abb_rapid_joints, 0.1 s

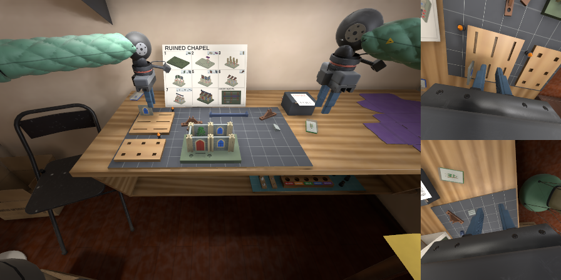R joints 104 51 -90 112 -79 97 -42, 705 -222 182, 1 -1 -100, -97 -23 0, 34. L joints 113 64 -109 109 100 -88 -33, 720 399 115, 0 0 -100, -97 -23 0, 22. Torso joints 514. Camera 144 20 462, 74 17 -65, 22 -98 0
T_ROB_R: MoveAbsJ [103.5,51.2,-89.7,112.3,-78.9,96.7,-41.6], vmax, fine, tool0;
T_ROB_R: g_MoveTo 33.8;
T_ROB_L: MoveAbsJ [112.8,64.1,-108.9,109.1,99.6,-88.3,-33.4], vmax, fine, tool0;
T_ROB_L: g_MoveTo 21.6;
Set_torso [514.0];

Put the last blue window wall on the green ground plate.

T_ROB_L: MoveAbsJ [111.2,64.9,-108.3,104.1,98.4,-88.6,-38.9], vmax, fine, tool0;
